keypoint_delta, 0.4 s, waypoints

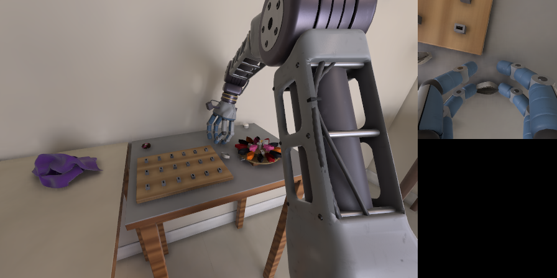R 32 317 603, -27 95 -15, -55 -3 84, 25, tips 18 -20 146, 18 21 146, -18 24 147, -18 -24 147. Base. Head -19 28. Camera 344, 0 47 88, 100 0 0

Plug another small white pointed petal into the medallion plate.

R464501481569511534563512541t500500500i500501500m500496500r500506499 B500500500
